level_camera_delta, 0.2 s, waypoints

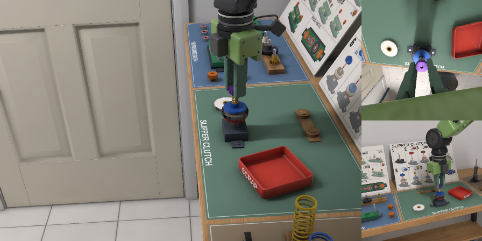R 84 438 791, 0 100 0, 39 0 -92, 24. Camera 534, -3 53 85, 100 6 0

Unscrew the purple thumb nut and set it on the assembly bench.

R499500500500500500488
